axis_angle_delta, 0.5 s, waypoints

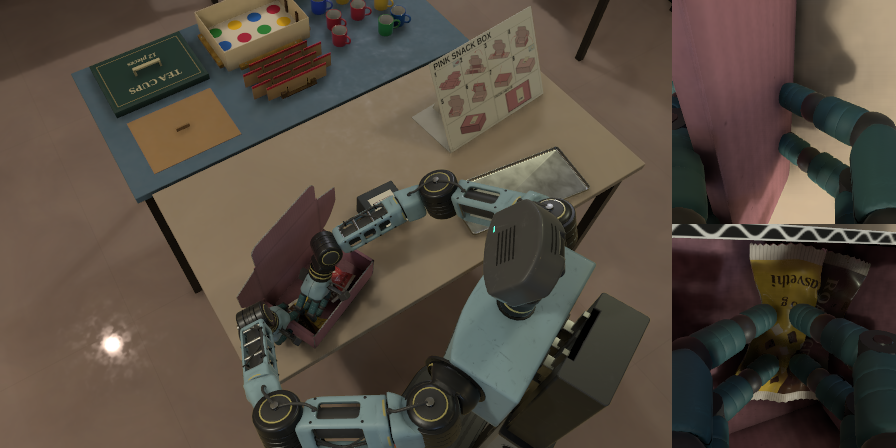R 484 88 791, -3 41 -91, -7 91 41, 7, tips 19 -12 131, 19 11 131, -19 11 131, -19 -11 131. L 515 159 787, 1 -36 -93, -1 93 -36, 4, tips 18 4 128, 19 -17 129, -19 -17 129, -19 3 127. Base. Camera 43 522 2224, 33 -41 -85, -81 -59 -2

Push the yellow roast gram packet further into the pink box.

right position: 1.6 -2.3 -0.5; rotation: -0.79 -0.10 0.60 4.4; gripper: 0.8; thumb: 0.0 0.0 0.0; index: 0.0 0.1 0.0; middle: 0.0 0.1 0.0; ring: 0.0 -0.1 0.0
left position: 0.0 0.0 -0.3; rotation: -0.95 0.30 -0.11 0.4; gripper: 0.0; thumb: 0.0 -1.1 -0.5; index: 0.0 2.2 -1.0; middle: 0.0 2.2 -1.0; ring: 0.0 -1.8 -1.1
base: 0.0 0.0 0.0
